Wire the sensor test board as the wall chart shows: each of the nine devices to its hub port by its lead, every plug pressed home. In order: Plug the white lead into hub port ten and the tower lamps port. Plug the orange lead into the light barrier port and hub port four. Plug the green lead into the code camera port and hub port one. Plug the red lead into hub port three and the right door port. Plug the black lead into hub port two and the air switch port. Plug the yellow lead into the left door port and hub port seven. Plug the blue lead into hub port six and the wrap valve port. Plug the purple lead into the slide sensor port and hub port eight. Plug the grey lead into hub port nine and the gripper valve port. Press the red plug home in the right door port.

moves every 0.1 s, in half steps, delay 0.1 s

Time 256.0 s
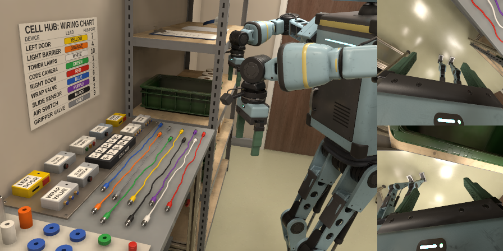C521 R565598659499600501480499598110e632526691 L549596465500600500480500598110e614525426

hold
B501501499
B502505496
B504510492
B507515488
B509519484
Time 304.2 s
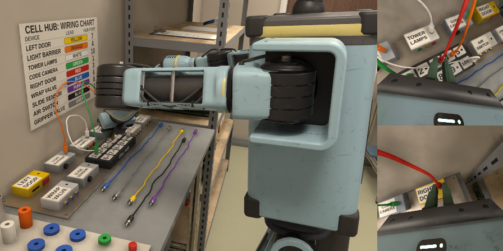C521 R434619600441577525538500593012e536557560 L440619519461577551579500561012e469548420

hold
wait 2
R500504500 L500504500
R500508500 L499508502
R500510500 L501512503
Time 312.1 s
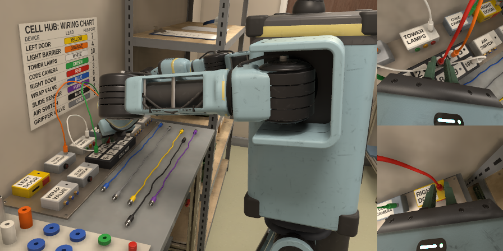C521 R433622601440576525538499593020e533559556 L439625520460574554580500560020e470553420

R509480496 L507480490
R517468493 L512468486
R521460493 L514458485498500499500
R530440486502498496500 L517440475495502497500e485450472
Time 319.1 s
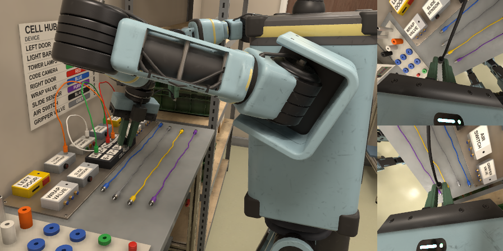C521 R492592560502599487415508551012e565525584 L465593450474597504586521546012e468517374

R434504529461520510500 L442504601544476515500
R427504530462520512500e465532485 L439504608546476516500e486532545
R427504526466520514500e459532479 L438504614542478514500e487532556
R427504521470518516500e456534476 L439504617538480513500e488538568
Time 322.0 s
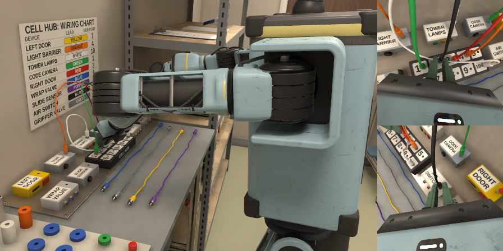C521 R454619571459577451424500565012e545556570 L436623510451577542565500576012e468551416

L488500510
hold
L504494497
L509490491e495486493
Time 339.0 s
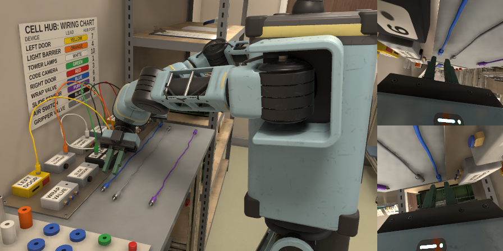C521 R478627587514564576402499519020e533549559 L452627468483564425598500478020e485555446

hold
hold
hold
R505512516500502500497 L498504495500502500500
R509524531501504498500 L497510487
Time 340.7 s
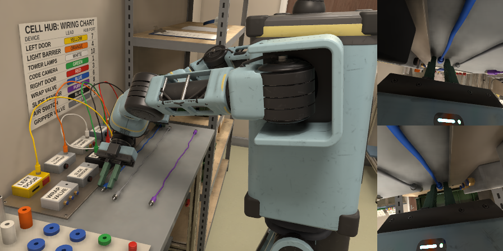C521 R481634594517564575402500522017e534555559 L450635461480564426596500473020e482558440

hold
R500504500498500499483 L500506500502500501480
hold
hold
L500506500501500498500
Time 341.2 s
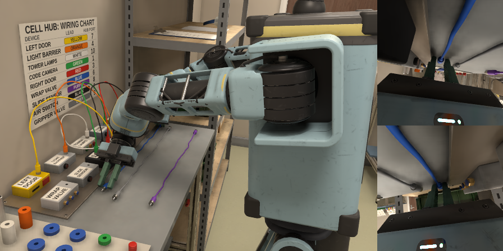C521 R481634594517563575402500522012e534556558 L450635461480564426596500473020e482558440

hold
hold
hold
hold
R502470501497502501500 L498472499504498502500
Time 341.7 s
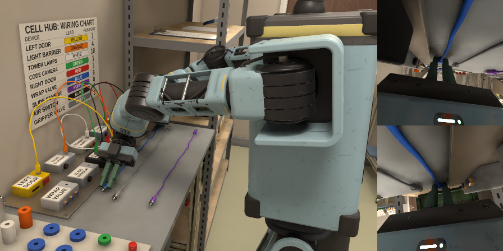C521 R481634594517563576402500522012e534556558 L450635461480564425596499474012e482558440

R502434501496504504500 L500434500508496502500
R501396498486512515500e528418550 L503398504521488508500e455400452
R505390494474520525500e544414556 L508390506533480510500e454390436
R505398491467524530500e553428556 L507396508541476512500e460400424
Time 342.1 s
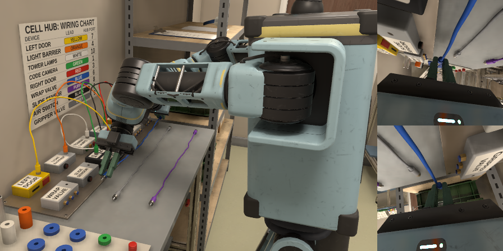C521 R481622594516568572403496526012e538545565 L450623461481569430597504477012e475546434

R504416488464524531500e556448549 L507414508545472514500e470418418
R498430481463526533500e555462541 L504428506546472515500
R495440475463526533500 L500440504546472515500
R490454461463526533500 L495456497546474515500
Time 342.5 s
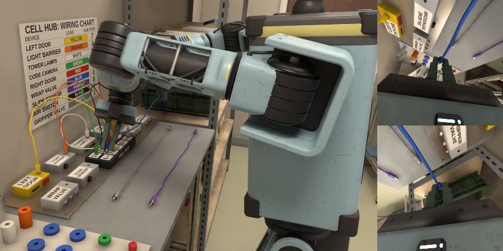C521 R481602591508586550413482545012e550533576 L452603463484587453598518500012e468527417

R482464451465526534500 L489464490546474515500
R473472437465526534500 L484470483546474515500
R470480427464524531500 L478478478546474515500
R466488416463524533500e513506509 L473486473546474515500
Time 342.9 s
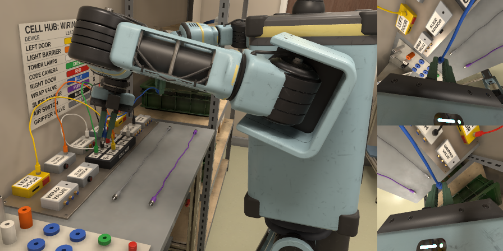C521 R477594581491596526430475567012e557531580 L450594461481596482593524526012e465521396

R462494407465526534500e508508506 L470492471546476515500
R457498400465526534500e500518500 L465500467546476515500
R453502393463524533500e493526496 L463504463546474515500
R449504384465524534500e484528492 L460504460544474515500
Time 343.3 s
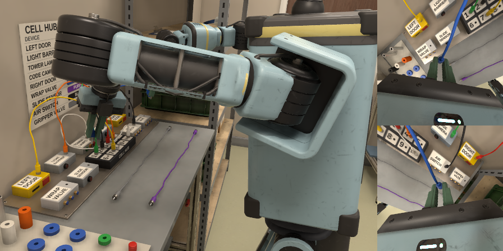C521 R469592561469595504450480584012e559534582 L443592455471595512583519552012e466523373

R447508379466524532500e474530485 L459506461542476514500
R448502377469520529500 L462502474538480513500
R452500377474518525500 L465500489534482513500
R457510377482514518500 L471508499525486508500
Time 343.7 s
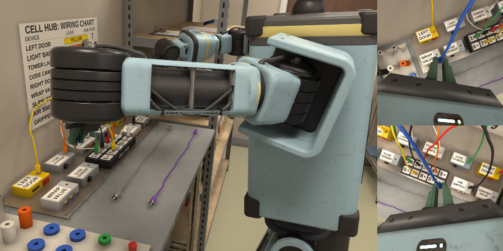C521 R457592536446584489469492595012e553540578 L434593448458584534571507570012e472530355

R458512378487508512500e434524444 L472510506515490505500
R463524383495504506500e431522436 L475524510507496504500
R467546392e435532429 L480548512e487516521
R478580424e456550440 L486582511
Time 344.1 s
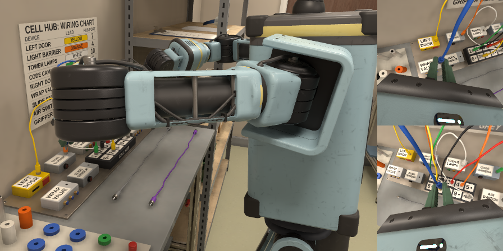C521 R447595509438577486477499597012e539545567 L428595449451577542565500576012e473535353

R489600461499500502500e482558460 L493600510
R496596485 L499594506
R501574498 L501570503
R501538503 L500536500
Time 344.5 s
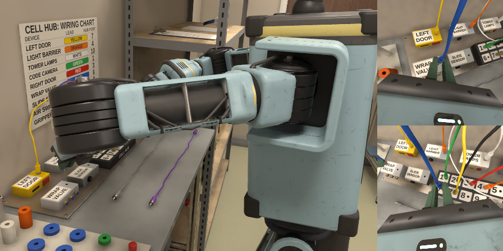C521 R443614498437576485477500597012e533557557 L426615451452577542565500576012e471543358

hold
L501500498
hold
hold
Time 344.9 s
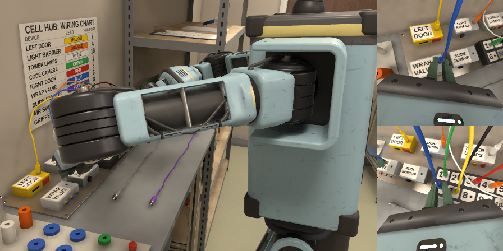C521 R443619498437576486477499597012e534560556 L426619451451577542565500576012e471546359

hold
hold
R501500503 L500500500
hold
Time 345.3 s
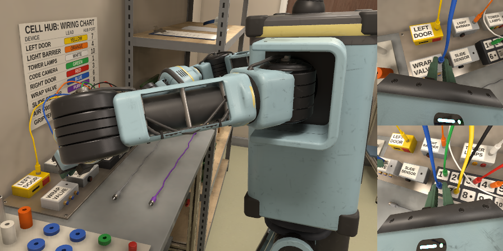C521 R444619498437576486477499597012e534560556 L426619451451577542565500576012e471546359

hold
hold
hold
hold
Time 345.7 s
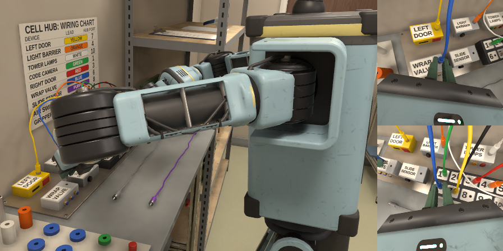C521 R444619498437576486477499597012e534560556 L426619451451577542565500576012e471546359

hold
R500502500 L500502500
R499506497 L502506501
R497512496 L501510503
R499514497 L501512503
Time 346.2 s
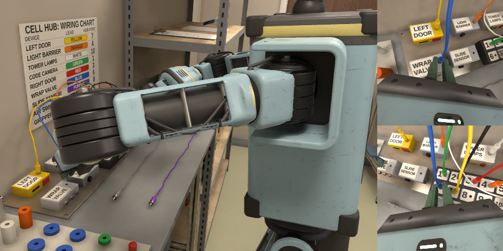C521 R444619498437576486477499597012e534560556 L426620451451577542565500576012e471546359

R500512500 L500512500
R500512500 L500512500
R501512498 L500512500
R500516500 L500516500
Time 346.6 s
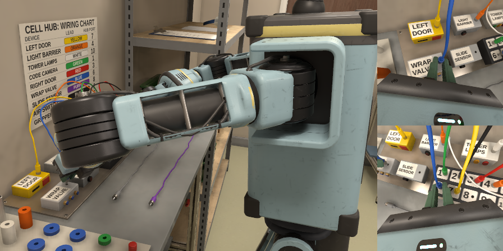C521 R444622498437576485477499597012e534562555 L426623451451577542565500576012e470548360

R500520500 L500520500
R498524499 L500524500
R498528499 L500526500
R498524499 L500524500
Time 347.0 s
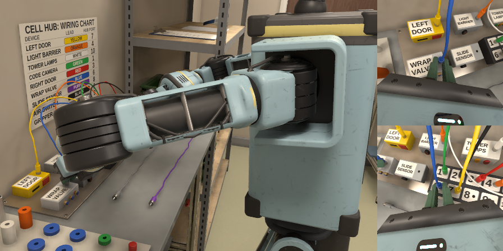C521 R444624498436576486477499597012e534563555 L426624451450576542565500576012e471549360

hold
hold
R500510500501500498500 L500508500499500497500
R500500500 L500498500500500500500
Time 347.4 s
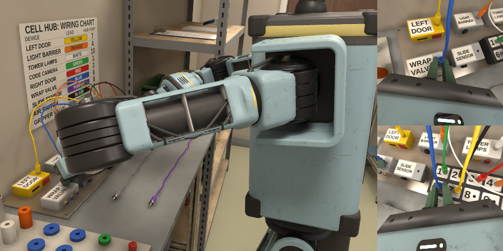C521 R444624498436575485477499597012e534564555 L426625451450575543565500576012e471550360

R500500500501500498500
R500500500500500500514 L500500500500500500514
R500500500500500500508 L500500500500500500508
hold
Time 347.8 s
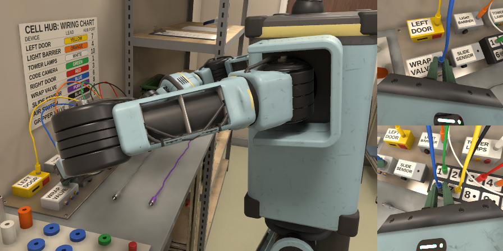C521 R444625498436575485477499597020e534564555 L426625451450575543565500576016e471550360

hold
R502498501 L503496499
R513476505e504480515 L510474494e501478489
R525446508e509464531 L520444488498500499500
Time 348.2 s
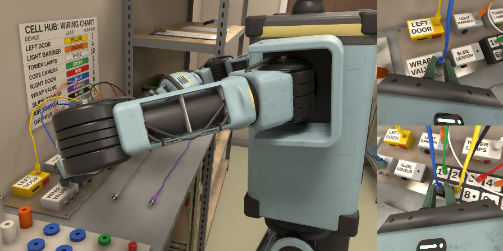C521 R444624498436575486477499597020e535564555 L427624451450575543565500576020e471550359

R537416516504498497500e513446540 L530418486495502497500
R544406524509494491500e515430541 L539406490488506496500
R547414535520486483500 L542414497476512490500
R553434542530478472500 L547432501462520486500
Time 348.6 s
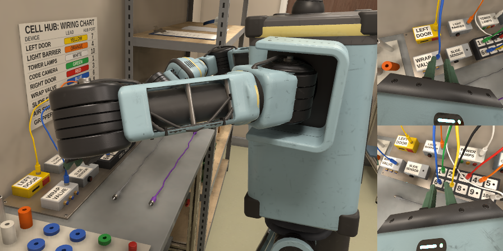C521 R451608501438577487475497597020e537553563 L432608448451577541567503575020e472539354

R556452549535474466500 L548452506457524483500
R558464554535474466500 L552466508455524482500
R559478557535474466500 L555480507454524484500
R561488560535474466500 L555488510454524484500
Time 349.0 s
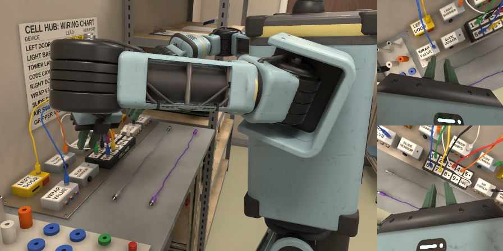C521 R463596511457590497457482588020e539537567 L443596448465591522578515560020e470527362

R563498566534474468500e510462507 L555498510454522484500
R563506570536474469500 L558506514454524484500
R567514572537474467500 L560514515457524483500
R568520575535476466500 L558520514457522483500
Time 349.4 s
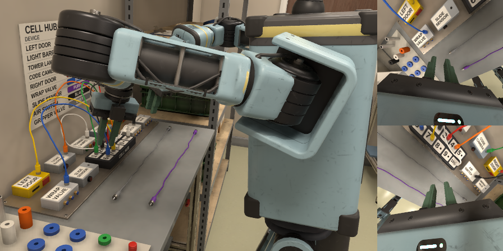C521 R477595524479596516436474572020e542529569 L455595450477597495590523538020e466521379

R569530577535476466500 L561530513456522485500e495502603
R569536580536474469500 L563536514456524485500e500510606
R571542585536474469500 L563544514456524485500
R569550584536476469500e511508510 L562550511456522485500
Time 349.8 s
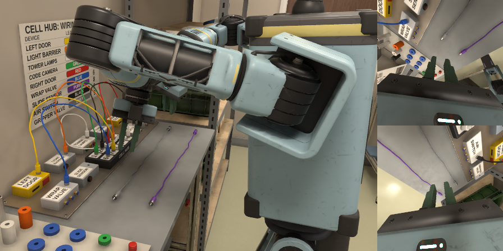C521 R492600541497592538418476551020e545527572 L468601453485593466597521514020e465521400

R569558584536476469500e505514507 L560558510456522485500
R566562583536476469500e504522506 L556564508456524485500
R562570581534476468500e499534502 L552572504459524484500
R553572576532478472500e493538496 L545572500462520486500
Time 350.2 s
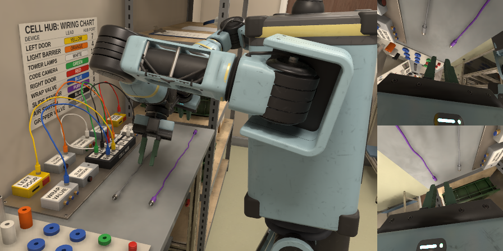C521 R508613559509579561405487530020e547531574 L481613455486579440599511491020e469532423

R538566557524484479500 L530566493471516490500
R520550535513490487500e498540499 L514550489483510494500
R507526517e505526503 L502526492492504498500
R503510504503498499500
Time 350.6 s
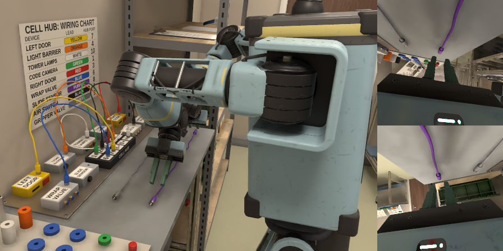C521 R516626571512565575401500516020e546539574 L488626454483565426598500478020e476546435

L500502500
hold
R500500500
hold
